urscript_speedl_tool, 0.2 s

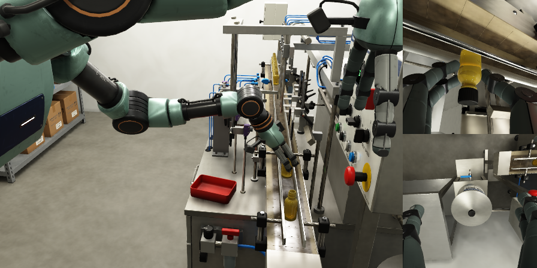R 205 167 434, 0 100 0, 15 0 99, 126, tips 0 -75 146, 12 74 147, -12 74 147. L 249 508 961, 53 84 14, -26 0 97, 26, tips 0 23 145, 12 -21 147, -12 -20 146. Camera 759, 0 40 92, 100 0 0

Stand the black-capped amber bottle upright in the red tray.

speedl(in_tool([0.000, 0.000, 0.000, 0.00, 0.00, 0.00]), a=5) # right
rq_move(0) # right
set_thumb([0.000, 0.000, 0.000]) # right
set_index([0.000, 0.000, 0.000]) # right
set_middle([0.000, 0.000, 0.000]) # right
speedl(in_tool([-0.071, 0.005, -0.122, -0.02, 0.01, -0.04]), a=5) # left
rq_move(232) # left
set_thumb([0.000, 0.000, 0.000]) # left
set_index([0.000, 0.000, 0.000]) # left
set_middle([0.000, 0.000, 0.000]) # left
